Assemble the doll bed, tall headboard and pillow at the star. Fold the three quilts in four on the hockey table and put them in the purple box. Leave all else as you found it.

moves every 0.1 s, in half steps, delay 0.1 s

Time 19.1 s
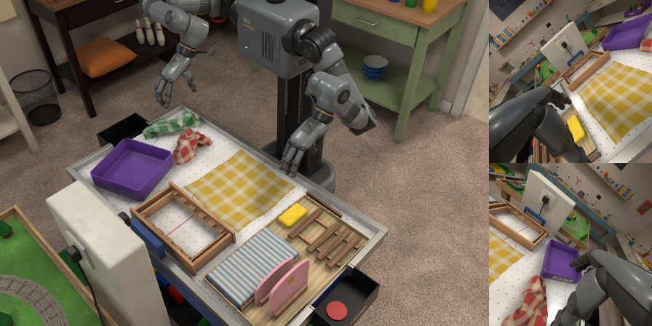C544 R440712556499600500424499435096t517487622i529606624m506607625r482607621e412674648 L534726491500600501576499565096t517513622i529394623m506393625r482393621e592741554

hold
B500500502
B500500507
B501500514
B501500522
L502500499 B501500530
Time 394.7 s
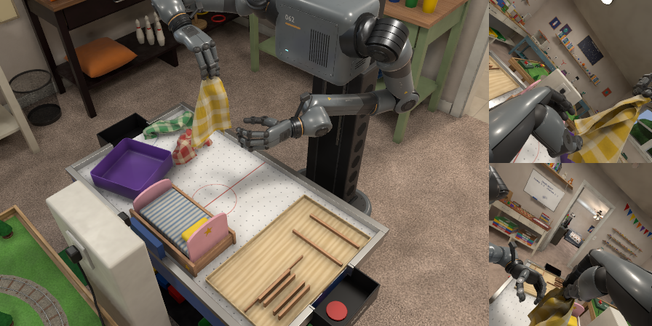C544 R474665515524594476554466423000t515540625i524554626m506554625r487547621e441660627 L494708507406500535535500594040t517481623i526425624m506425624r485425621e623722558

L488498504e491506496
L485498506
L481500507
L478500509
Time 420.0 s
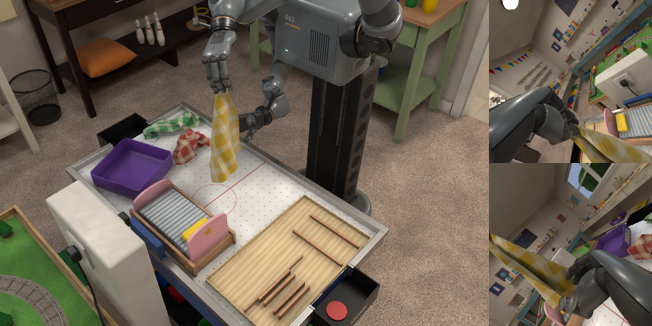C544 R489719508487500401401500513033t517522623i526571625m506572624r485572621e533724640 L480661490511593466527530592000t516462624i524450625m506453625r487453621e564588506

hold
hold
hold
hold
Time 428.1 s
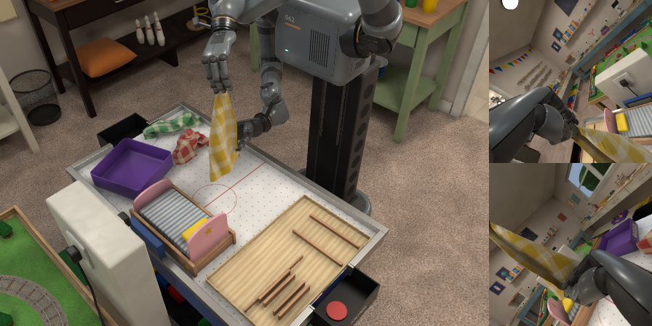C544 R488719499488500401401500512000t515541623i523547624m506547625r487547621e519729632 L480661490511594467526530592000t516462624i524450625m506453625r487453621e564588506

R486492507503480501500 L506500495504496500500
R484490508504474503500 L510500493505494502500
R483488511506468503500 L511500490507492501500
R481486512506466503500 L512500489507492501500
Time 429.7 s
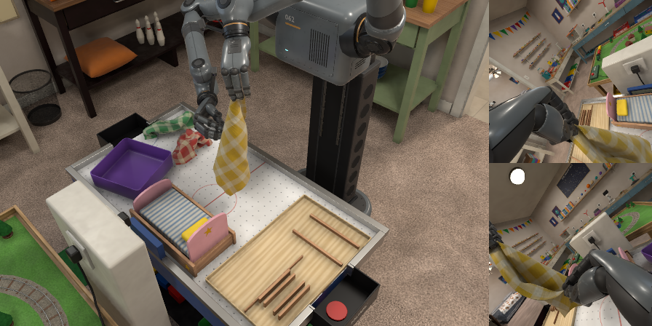C544 R476709508569516429429497430000t516542623i524548624m506549626r487547621e451679643 L491663485512598487506512599000t516462624i524450625m506453625r487453621e573589498

R484484508504466503500e489478492 L518506495507492501500
R484482508506466503500e492490489 L518508495507492501500
R486482507507468505500e494498488 L516508496505492502500
R489482508507476510500e494490492 L519510497509486504500
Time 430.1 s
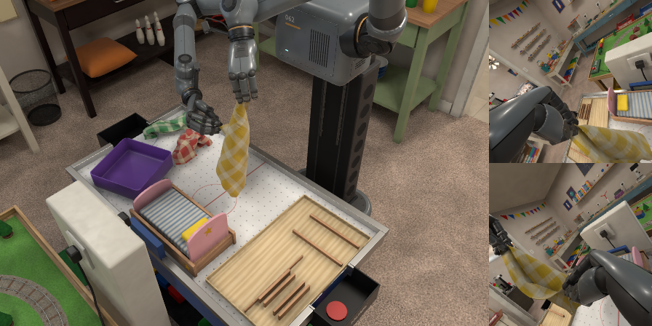C544 R473705511585521452452499413000t515543623i524548624m506550626r487547621e448673640 L496665484511599494499506600000t516462624i524450625m506453625r487453621e577590496

R490480512508486516500e496476500 L521514496513478507500
R492478515509490522500e497464508 L522518495516474510500
R497478515508492523500e499462512 L523524497516474510500
R499476516508492523500e499456507 L524532499516472510500
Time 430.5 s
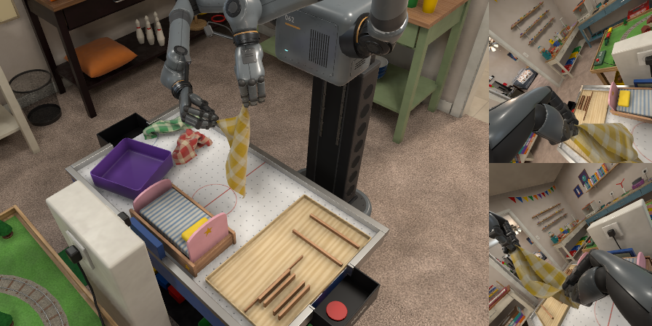C544 R471701513587533463461500408000t515543623i524548624m506550626r487547621e447668640 L499668484506600503486498599000t516462624i524450625m506453625r487453621e579591494

R500476518508494523500e502454512 L524538499516472510500
R499476521508494525500e502448512 L525542500516472510500
R502476521510492524500 L528546501516472510500
R505476522509492522500 L528548501516472510500
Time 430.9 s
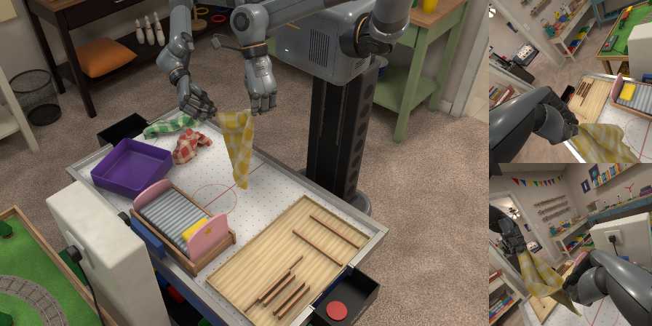C544 R470697517581550469465499406000t515543623i524548624m506550626r487547621e447658643 L504676484497599515466484593000t516462624i524450625m506453625r487453621e583593490

R507476521509492522500 L527550504516474510500e519512484
R506478520508494520500 L524544503514476509500e518510486
R504482516507496517500 L520536503513480507500e516510487
R503488514504496512500 L515528503509486504500
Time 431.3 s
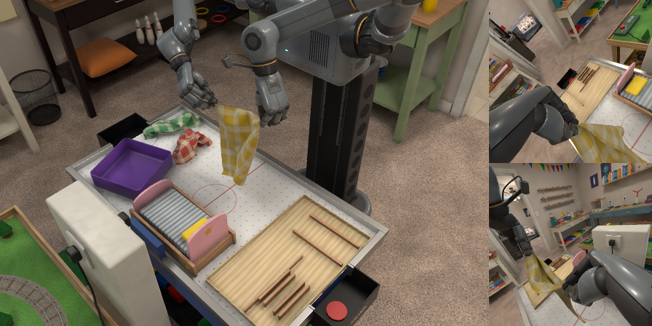C544 R471693522573565477470500405000t515543623i524548624m506550626r487547621e449649645 L509686485485596525451471582000t516462624i524450625m506453625r487453621e587595486

R503492510502496508500 L510520502506490503500
R500494504502498504500 L504510500504494503500
hold
R500500500
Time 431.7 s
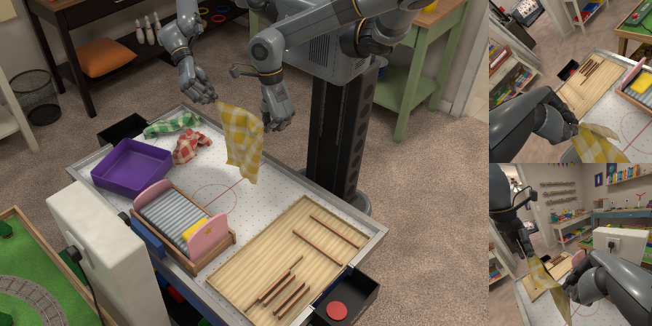C544 R471691525569570480472500404000t515543623i524548624m506550626r487547621e450646646 L511690485480594528445466576000t516461624i524450625m506453625r487453621e589597484

hold
hold
hold
hold
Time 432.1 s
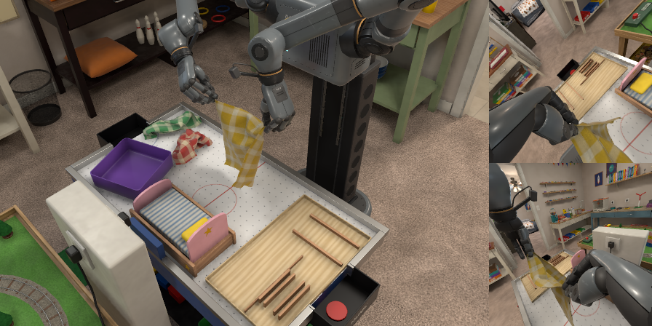C544 R471691525569570480472500404000t515543623i524548624m506550626r487547621e450646646 L511690485480594528445466576000t516461624i524450625m506453625r487453621e589597484

hold
hold
hold
hold
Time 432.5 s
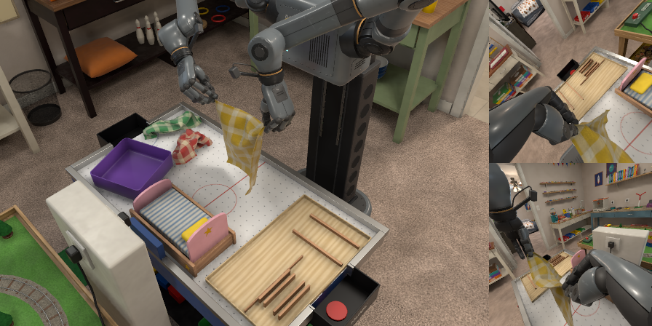C544 R471691524569570480472500404000t515543623i524548624m506550626r487547621e450646646 L511690485480594528445466576000t516461624i524450625m506453625r487453621e589597484

hold
hold
hold
hold
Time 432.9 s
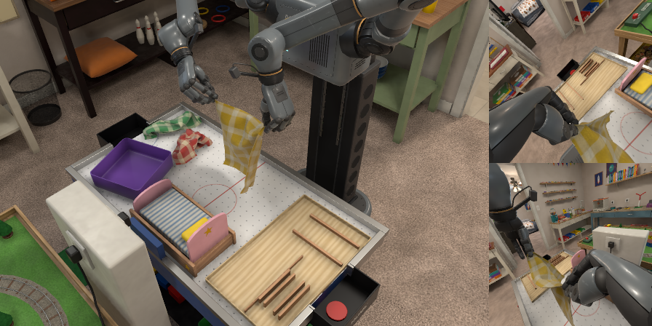C544 R471691524569570480472500404000t515543623i524548624m506550626r487547621e450646646 L511690485480594528445466576000t516461624i524450625m506453625r487453621e589597484

hold
hold
hold
hold
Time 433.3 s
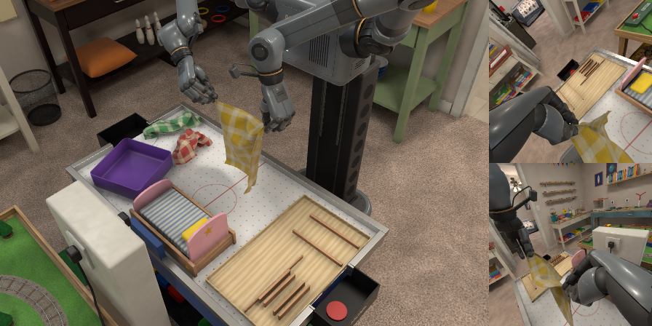C544 R471691524569570480472500404000t515543623i524548624m506550626r487547621e450646646 L511690485480594528445466576000t516461624i524450625m506453625r487453621e589597484

hold
hold
hold
hold
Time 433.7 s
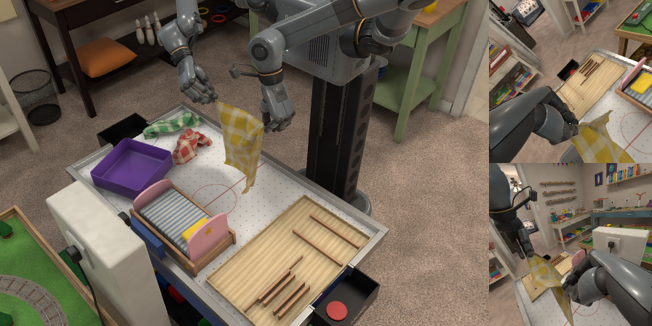C544 R471691524569570480472500404000t515543623i524548624m506550626r487547621e450646646 L511690485480594528445466576000t516461624i524450625m506453625r487453621e589597484

hold
hold
hold
hold
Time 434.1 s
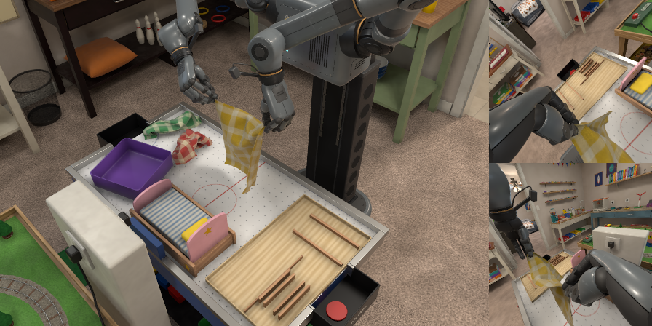C544 R471691524569570480472500404000t515543623i524548624m506550626r487547621e450646646 L511690485480594528445466576000t516461624i524450625m506453625r487453621e589597484

hold
hold
hold
hold
